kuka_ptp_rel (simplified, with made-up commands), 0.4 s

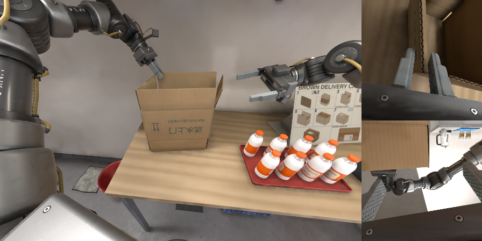R joints 100 19 -76 56 -64 68 35, 589 -20 321, -38 90 -23, -88 -42 -21, 110. L joints -40 145 29 68 -24 75 -97, 615 328 307, 5 -62 -78, -97 -22 11, 21. Torso joints 589. Base. Head 22 39. Camera 131 33 497, 72 30 -63, 38 -92 0

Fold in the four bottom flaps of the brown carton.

R: PTP_REL {A1 0.24, A2 -0.27, A3 -0.90, A4 -0.79, A5 0.30, A6 0.79, A7 -0.23}
L: PTP_REL {A1 6.80, A2 -1.23, A3 -5.33, A4 0.01, A5 1.92, A6 -0.69, A7 -4.34}
L: GRIP(23.8)
